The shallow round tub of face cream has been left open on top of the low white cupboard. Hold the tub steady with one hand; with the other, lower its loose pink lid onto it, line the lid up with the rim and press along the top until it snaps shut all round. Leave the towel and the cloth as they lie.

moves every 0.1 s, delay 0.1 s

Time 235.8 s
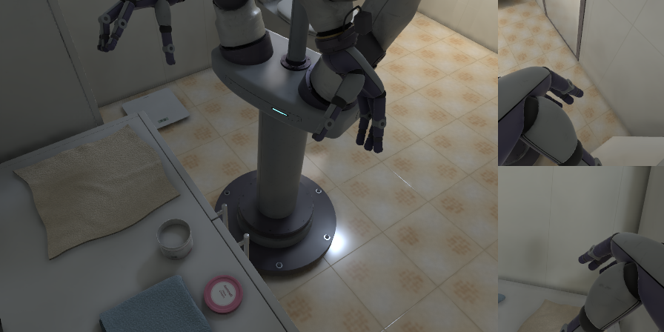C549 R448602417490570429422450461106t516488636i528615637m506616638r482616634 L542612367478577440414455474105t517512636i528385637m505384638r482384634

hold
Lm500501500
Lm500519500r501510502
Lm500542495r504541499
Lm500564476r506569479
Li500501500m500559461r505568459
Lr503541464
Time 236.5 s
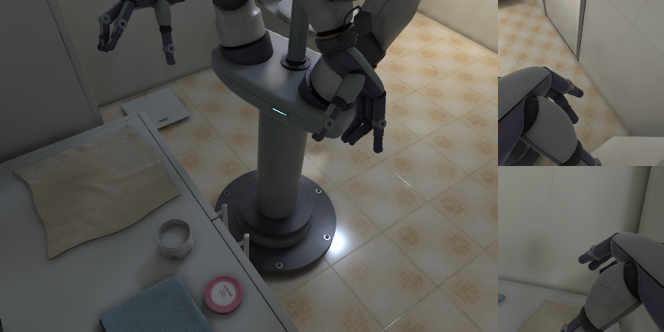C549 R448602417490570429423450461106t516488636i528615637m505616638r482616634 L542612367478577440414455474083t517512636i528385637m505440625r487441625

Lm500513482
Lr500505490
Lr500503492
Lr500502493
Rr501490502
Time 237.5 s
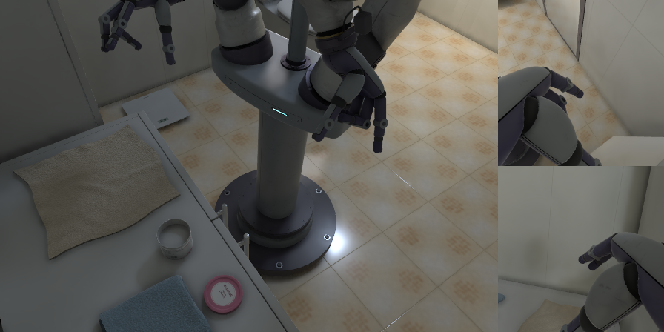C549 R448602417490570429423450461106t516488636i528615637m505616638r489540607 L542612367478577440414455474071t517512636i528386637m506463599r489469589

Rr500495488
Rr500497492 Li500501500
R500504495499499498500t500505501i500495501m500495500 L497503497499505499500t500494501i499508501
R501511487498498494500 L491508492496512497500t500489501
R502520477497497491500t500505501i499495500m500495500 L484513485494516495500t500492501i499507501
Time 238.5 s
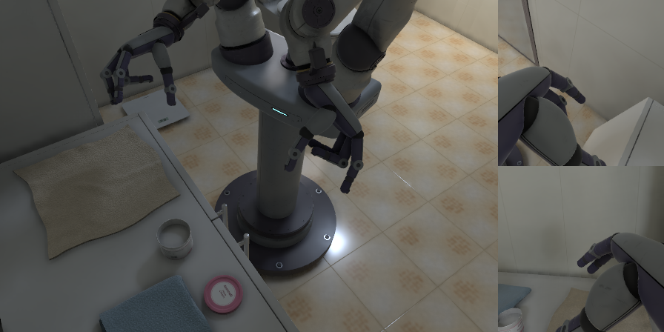C549 R450618397510565425417463457088t517502638i527606639m506606638r489530586 L528623355462572442408463514049t517498637i527400639m506464597r489470587

R505534460497497490500t500493498i500501499m500501500r500501502 L472522474494518495500t500487500i499513500m500502495r500501495
R504533461496497490500t500494499 L472521474494518495500t499503499i500497499m500500501r500500501
R504533461496496491500 L472521473494518496500t500507499
R504531464497496491500r500500501 L473521474494517496500
R504528467497497491500 L474521474494518495500
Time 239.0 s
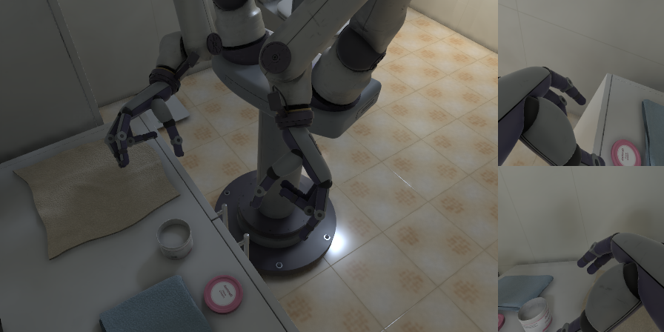C549 R454636376526558423415475453094t517496637i528606638m505606638r489531588 L513635342450570450416474548049t516498637i527400638m505464598r489470587

R502523474497497491500 L475519476494517495500
R501518478496496491500 L477518478493518496500
R500514484496496491500 L481515481493518496500
R501508491498498494500 L487510485494517496500
R500503497499499497500 L490507488494517495500
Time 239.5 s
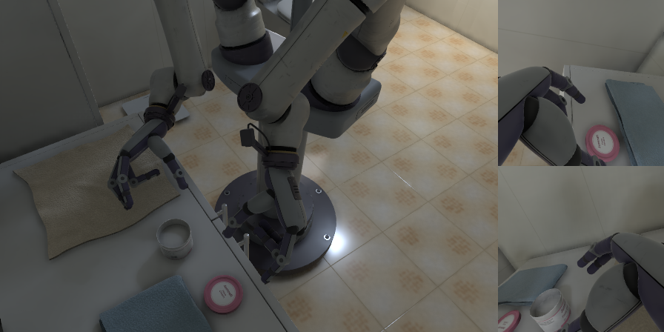C549 R455646364540548422415487449094t517496637i528606638m505606638r489531588 L500645331441570461435487575052t517500637i527398638m506464598r489470588

R500499500 L494504493495513497500
hold
L500500499499501500500
hold
hold
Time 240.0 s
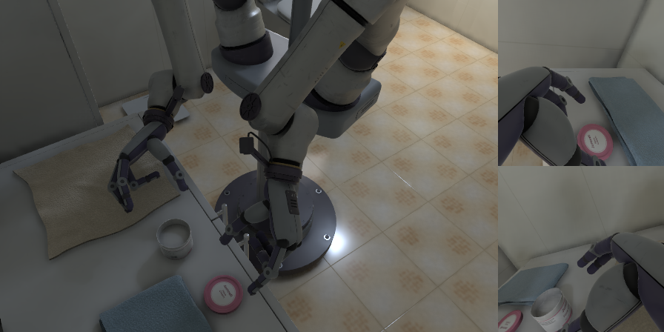C549 R455647363541547422415488448094t517496637i528606638m505606638r489531588 L498647329438571466447494585052t517500637i527398638m506464598r489470588

R505507493 L496505497
R512517482 L490513492
R516524473 L486521489
R517524470 L485525488
R516520472 L488525491
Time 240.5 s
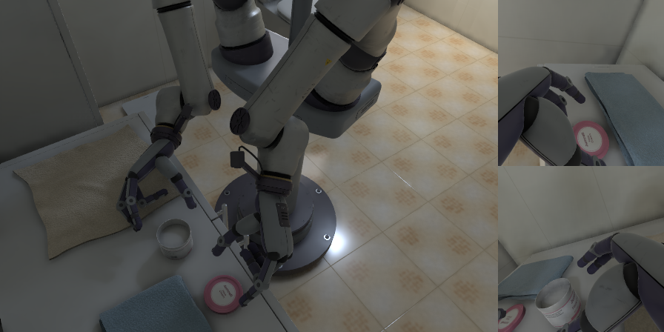C549 R460654355541547422415488448094t517496637i528606638m506606638r489531588 L493653325438571466447494585052t517500637i527398638m506464598r489470588

R511515479 L494520496
R506508488 L499512499
hold
hold
hold
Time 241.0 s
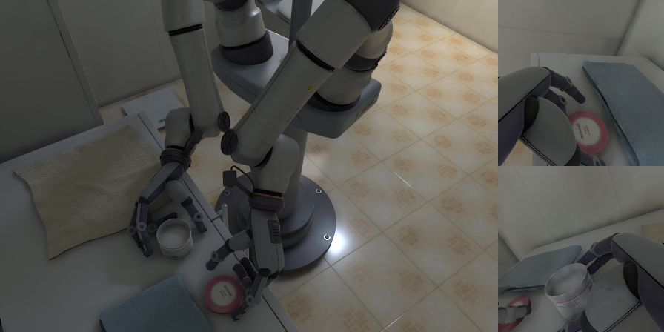C549 R465659347541547422415488448094t517496637i528606638m506606638r489531588 L491661323438571466447494584052t517500637i527398638m506464598r489470588

R500500500
L500501500
L500503500
L499505499
L499506499
L500506500
L500505500
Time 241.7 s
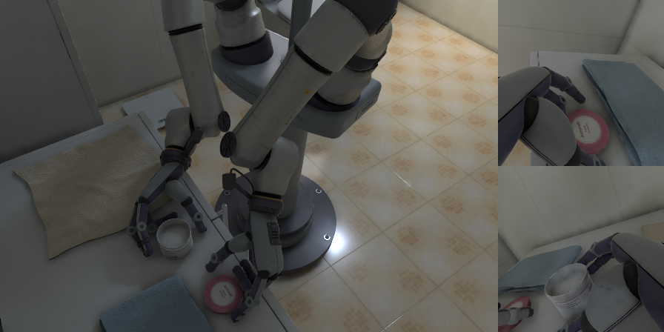C549 R465659347541547422415488448094t517496637i528606638m506606638r489531588 L491662323438571466447494584052t517500637i527398638m506464598r489470588

L500505500
L500500500
Lt497499500
hold
hold
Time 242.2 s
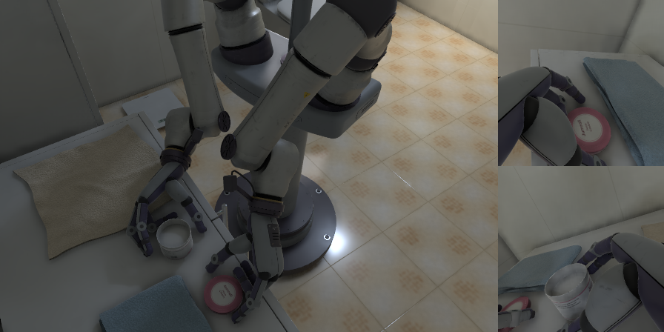C549 R465659347541547422415488448094t517496637i528606638m506606638r489531588 L491663323438571466447493584053t517500637i527398638m506464598r489470588

hold
L500500500
Rt500504500i500495500m500496500 Lt499496500i499505500
Rt500510500i499490500m500491500 Lt499490500i499511500
Rt500512500i499487500m500488500 L500501500t500488500i499513500
Rt500512500i499487500m500488500 L500501500500500499500t499489500i499506500
Rt500512500i499487500m500488500 Lt499500500i500501500
Rt500511500i499489500m500488500 Lt498497500i500504500m500500499r500500499
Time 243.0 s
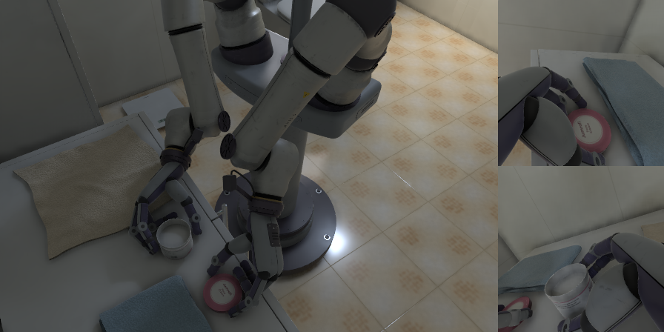C549 R465659347541547422415488448069t517508637i526593638m506594638r489531588 L491663323438571466447494584040t518493637i526409638m506464598r489470588

Rt500498500i500502500m500495500 Lt498494500i499508500m500502495r500501495
Rm500495500
Rt500504500i500498500m500499500r500500499 Lt498493500m500502495r500501495
Rt500509500i500494500m500497499r500498495 Lm500502495r500501495
Lm500502495r500501495
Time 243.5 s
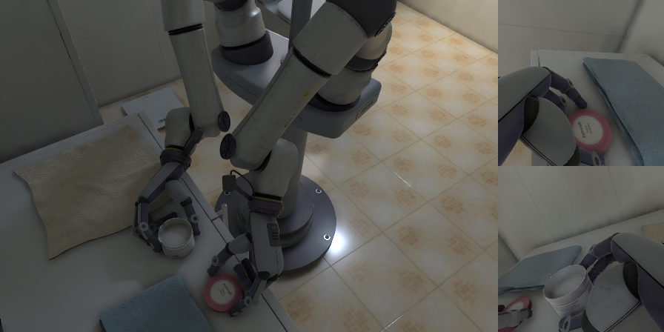C549 R465659347541547422415488448059t517511637i526589638m505585638r489531588 L491663323438571466447494584038t518493637i526410638m505466593r489471582

Rt500509499i500495499m500495498r500499495 Lm500502495r500501495
Rr500499495 Lm500501495r500501495
Rm500495499r500499495 Lm500501495r500501495
Rr500499495
Rr500499495 L500499500m500500497r500499497
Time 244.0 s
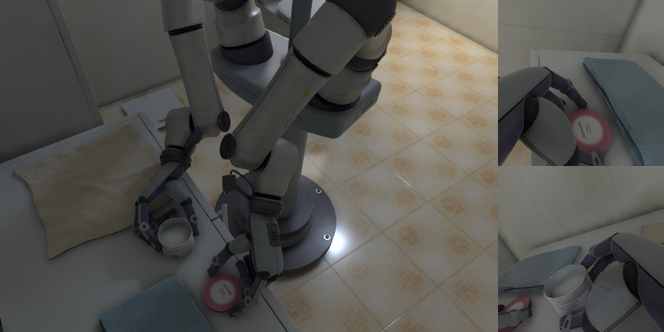C549 R465659347541547422415488448057t517512637i526588638m505585637r489528580 L491663323438571466447494584037t518493637i526410638m505468585r489472575

Rm500496499r500499495 L500493500
Rr500500495 L500485500500501501500
L500475499501503501500
Rr500500497 L499468501501504501500t502493500m500500499
L493463507501503502500
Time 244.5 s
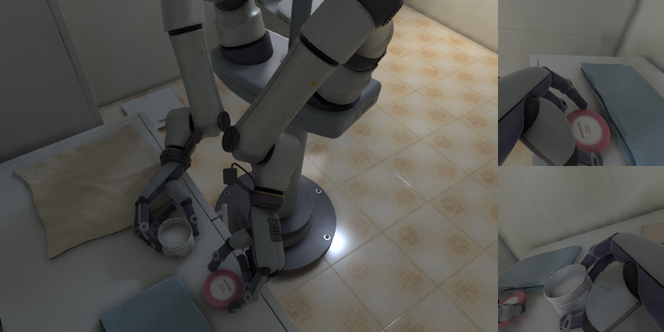C549 R465659347541547422415488448057t517512637i526588638m506585638r489528573 L491657323437571468448493585037t516493637i526410638m505468582r489471572

L485466515502503502500
L477478523502504502500
L472490527502504502500
L471497528502504502500
L475501524502503502500
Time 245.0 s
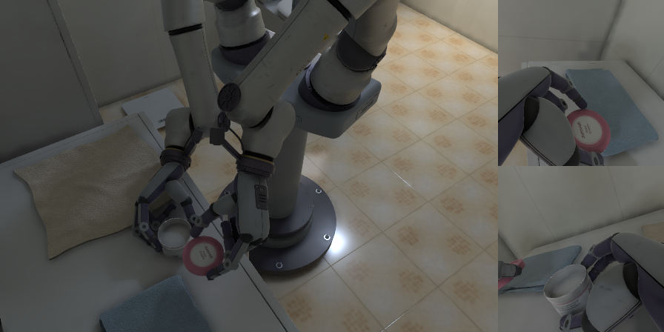C549 R465659347541547422415488448057t517512637i526588638m506585638r489527571 L482643333433569474454489588036t517492637i526410638m505468582r489471572

L482507518502503502500
L488512511501503502500
L495511505501503501500
L498509501501502501500
hold
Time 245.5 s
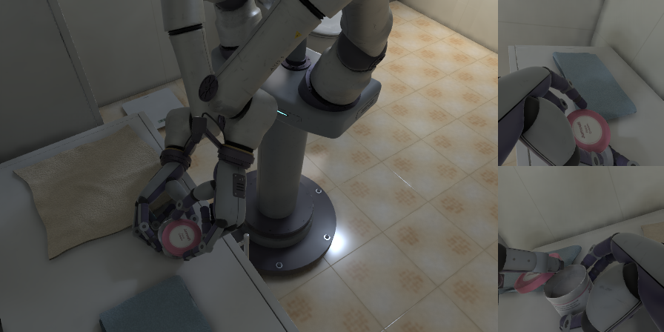C549 R465659347541547422415488448057t517512637i526588638m506585638r489527571 L473647341430568480459485590036t517492637i526410638m505468582r489471572

hold
hold
hold
L497500504
L494501509
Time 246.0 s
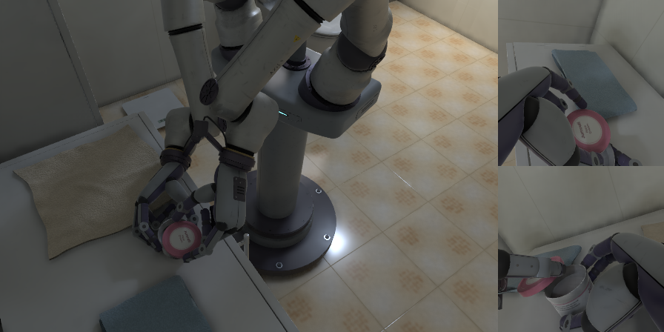C549 R465659347541547422415488448057t517512637i526588638m505585638r489527571 L473648341429568480460484590036t517492637i526410638m505468582r489471572

L492503511
L492504511
L493505509
L496505505
L498504502t502493500i499507499
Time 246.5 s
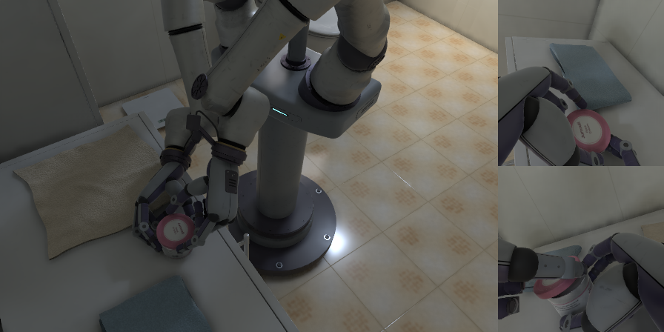C549 R465659347541547422415488448057t517512637i526588638m506585638r489527571 L469650346429568480460485590036t517492637i526410638m505468582r489471572

L499503501
L499502501
L498502502499500500500
L498501503497500498500
L499501502496500497500
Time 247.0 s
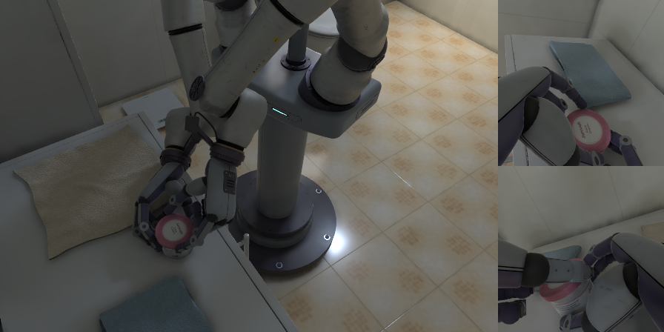C549 R465659347541547422415488448057t517512637i526588638m506585638r489527571 L468651347429568479460486591036t518492637i526410638m505468582r489471572

L499502501496500497500
L500503501496500497500
L500503501497500497500
L500502500498500498500
hold
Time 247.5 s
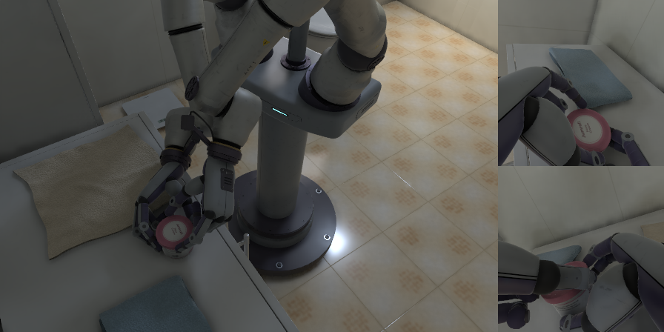C549 R465659347541547422415488448057t517512637i526587637m506585638r489527571 L468652348433570475460494591036t518492637i526410638m506468582r489471572

hold
L500501500t500495500i499506500
Lt500498500i500502500
Lt500501500i500499500
Lt500501500i500499500
Lt500502500i500498500
Lt500503500i500498500
Lt500504500i500496500
Lt499502500i500495500m500499504r500500503
Lt499500500m500498510r500499509
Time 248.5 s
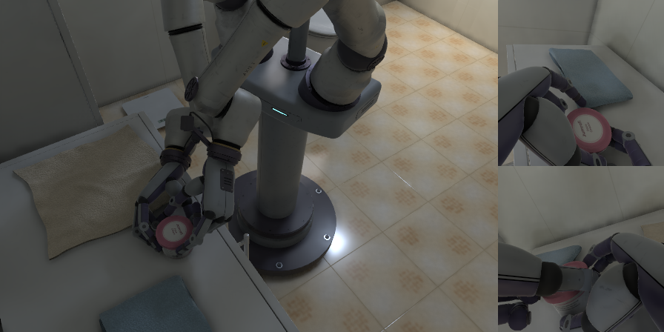C549 R465659347541547422415488448057t517512637i526587637m506585638r489527571 L468652348433570474459495591043t519496637i527405638m505468582r489471572

Lt498499500m500497510r500498510
L500499500m500497510r500498509
L500494500m500498507r500499507
L500489500m500499505r500500505
L500489500m500499503r500500504
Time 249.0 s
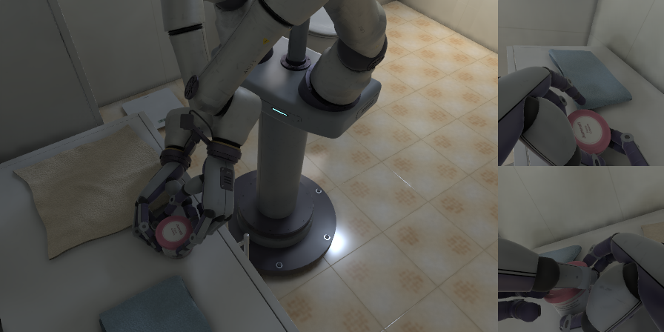C549 R465659347541547422415488448057t517512637i526587637m505585638r489527571 L468651347433570474459495591046t517496637i527402638m505465596r489469585

L500491500
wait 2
L500500500
hold
Lt500497500i500504500
L500501499t500491500i499510500
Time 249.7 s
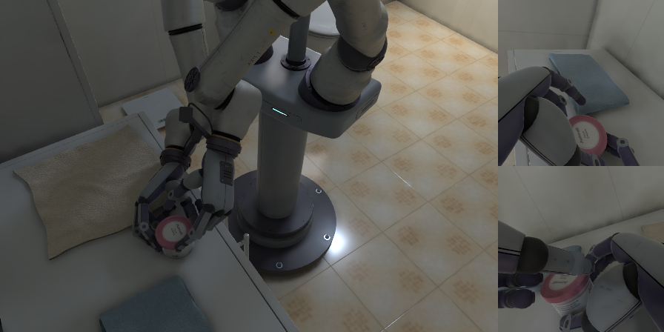C549 R465659347541547422415488448057t517512637i526587637m505585638r489527571 L468647348433570474459495591046t517496637i527402638m505464598r489469588

Lt500488500i499513500
L501501499t500488500i499513500
L501501499t500489500i499512500
L501502499t500491500i500505500
L500502499t500492500i500505500
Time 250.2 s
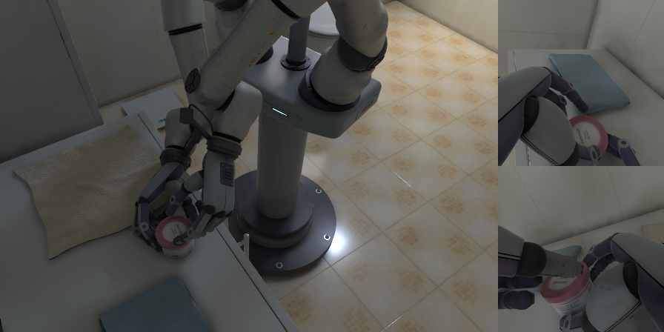C549 R465659347541547422415488448057t517512637i526587637m506585638r489527571 L469648347433570474459495591024t517482637i525419638m506464598r489469588

L500503500t500501500r500500499
L500503500t500497499i499508499m500502496r500501496
L500504500t500501500i500499500m500500501r500500501
L500505500t500495499i500502499m500500499r500500499
L500507500t500493499i500504499m500501496r500501496
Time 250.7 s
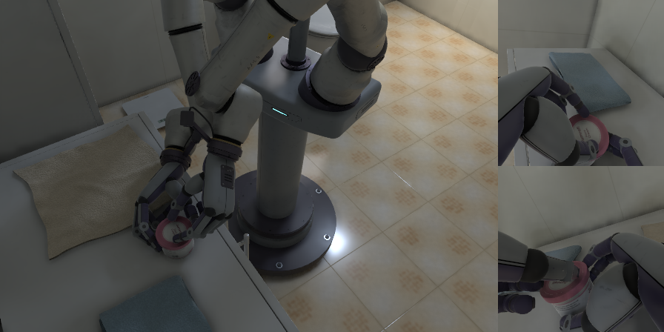C549 R465659347541547422415488448057t517512637i526588637m506585638r489527571 L469649347433570474459495591014t518476637i524426638m505465596r489470586

L500508500m500502495
L500509500m500502495r500501495
L500510500m500502495r500501495
L500512500i500502500m500502495r500501495
L500513501t495495499m500501495r500501495
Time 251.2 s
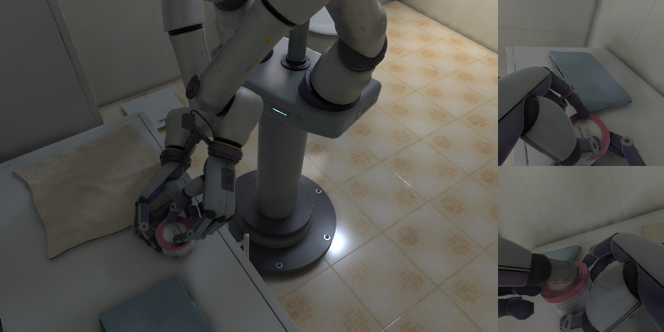C549 R465659347541547422415488448057t517512637i526588637m505585638r489527571 L469650347433569474459495591009t522473636i524429637m505467591r489471581

L499515501t494496500m500501495r500501495
L499517502t494498500i500499500r500500496
L499519502t493500501i500497501m500500499r500499500
L499521502i500496501m500499503r500499503
L499500501501500499500t493501501m500498505r500499505
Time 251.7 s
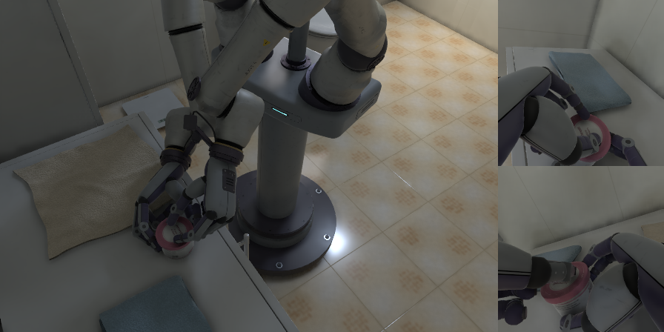C549 R465659347541547422415488448058t517513637i526588637m506585638r489527571 L469651346432568473460496591004t524470636i524431636m506468584r489472574

L499500501502500498500m500498505r500500505
R500500500 Lm500499504r500500504
hold
Lm500500502r500500502
L500503501
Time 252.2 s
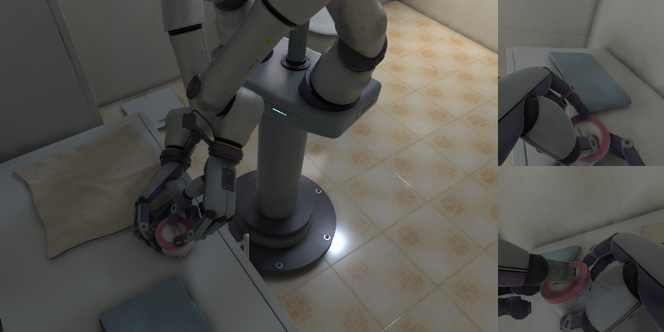C549 R465659347541547422415488448057t517513637i526588637m505585638r489527571 L469650346432569474460495591007t521471637i524427637m506466591r489471581

L499503502501500498500t494504500i500497501m500497507r500498507
hold
Lt492505501
Lt492506501
Lt491507501m500500501
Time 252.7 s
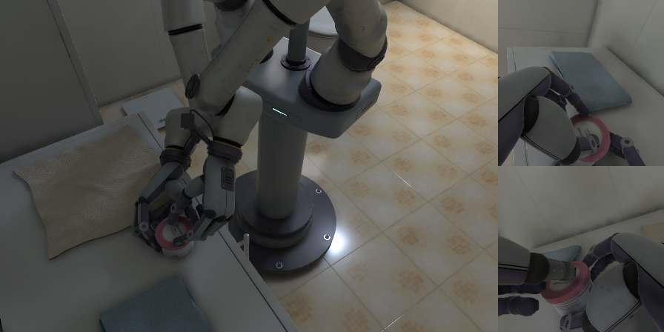C549 R465659347541547422415488448057t517512637i526588637m505585638r489527571 L469650346433570474459495591010t521471636i525424638m505463598r489469588

Lt490507500
Lt489507500
Rt500504500i500497500m500498500 L501498502t489512500i500495500
Rt500501500i500499500m500499500 L502486501t489520500i501490500
Rt500499500i500501500m500501500 L509473498t491526498i502485500
Rt500499500i500502500m500502500 L522464493t501519499i502484500
Rt500498500i500503500m500503500 L532463490t506511500i501484500
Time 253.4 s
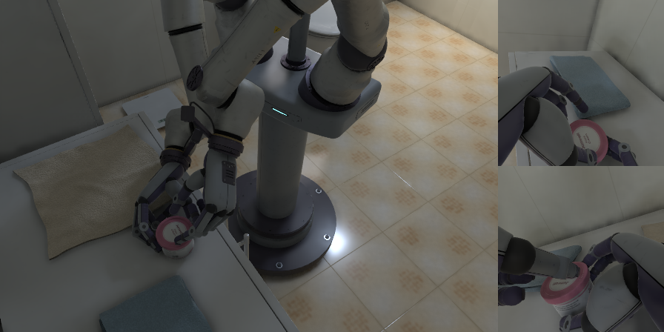C549 R465659347541547422415488448059t517511637i526588638m505585638r489527571 L470644346433570474459495591034t509490636i526415638m506463599r489469588

Rt500497500i500503500m500503500 L530469490t507503501
R498499502t500493500i501507500m500510500r500501506 L525475492
R496496507t500489500i501512500m500515500r500501510 L518482494
R493492514t500492500m500512500r500501512 L512488496
R489487521t500496500r500502510
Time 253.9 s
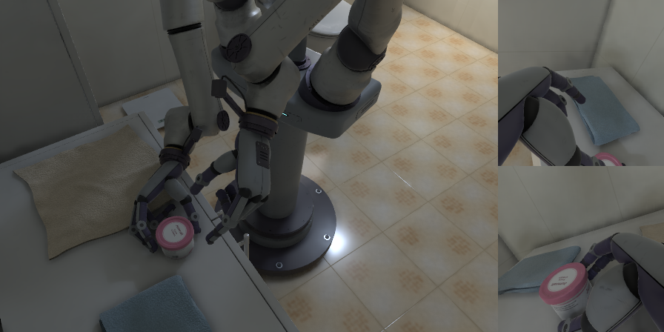C549 R464659348541547422415488448076t517504637i527597638m506596638r489528576 L484629342433570475460495591052t516500637i527399638m506463599r489469588

R485482526r500502507
R480478528r500502504
R479477526r500501502
R481479522 L500500500
R484483516r500500501
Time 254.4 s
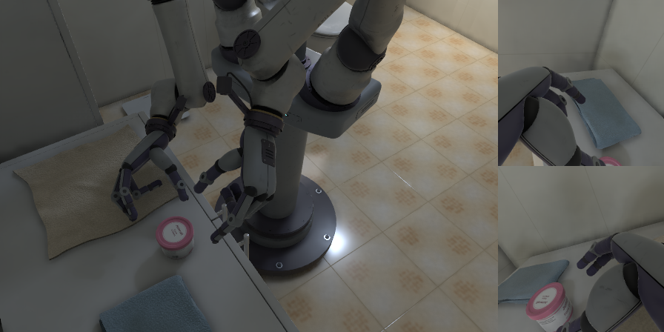C549 R455649362541547422415488449086t516500637i527603638m506602638r489530587 L485627341433570475460495591052t516500637i527399638m506463599r489469588

R487487511
R492492507
hold
hold
hold
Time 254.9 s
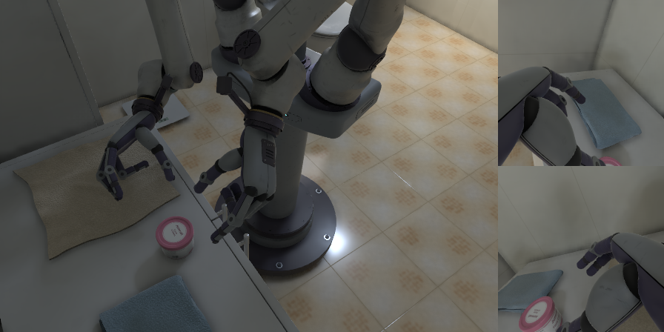C549 R450643367541547422415488448086t516500637i527603638m506602638r489530588 L485627341433570474460495591052t516500637i527399638m505463599r489469588

hold
hold
hold
hold
hold
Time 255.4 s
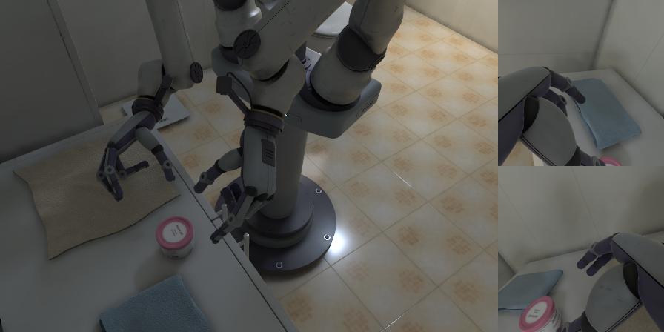C549 R450643367541547422415488448086t516500637i527603638m505602638r489530588 L485627341433570474460495591052t516500637i527399638m505463599r489469588

hold
hold
hold
hold
hold
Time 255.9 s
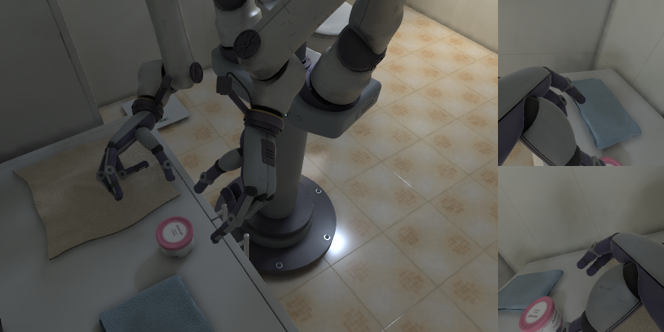C549 R450643367541547422415488448086t516500637i527603638m505602638r489530588 L485627341433570474460495591052t516500637i527399638m506463599r489469588

done
